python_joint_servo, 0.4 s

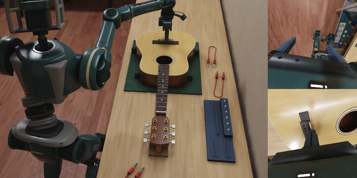R joints 106 -10 95 66 -106 -94 23, 533 -428 141, 0 -1 -100, -98 -21 1, 2. L joints -3 133 40 103 -38 106 -142, 308 281 344, 0 0 -100, 0 -100 0, 110. Torso joints 262. Base. Camera -1027 -720 1119, 73 23 -65, 28 -96 -2
right.servo_j([1.852, -0.181, 1.665, 1.145, -1.847, -1.645, 0.396])
right.gripper.move(0.002)
left.servo_j([-0.051, 2.318, 0.706, 1.802, -0.661, 1.843, -2.473])
left.gripper.move(0.110)
torso.move(0.262)
base.move(0.000, 0.000, 0.000)

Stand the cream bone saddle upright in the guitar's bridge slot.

right.servo_j([1.835, -0.177, 1.668, 1.108, -1.832, -1.644, 0.462])
right.gripper.move(0.000)
